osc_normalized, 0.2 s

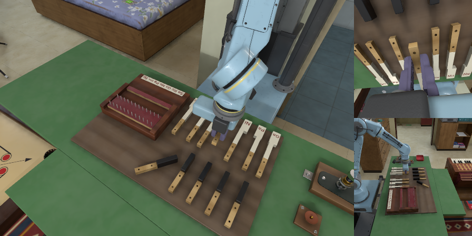R 453 120 71, 1 0 -100, 6 -100 0, 11. Camera 787 209 520, -54 -36 -76, -57 82 1

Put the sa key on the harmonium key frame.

[0.050, -0.205, 0.121, 0.000, 0.000, 0.000, 1.00]
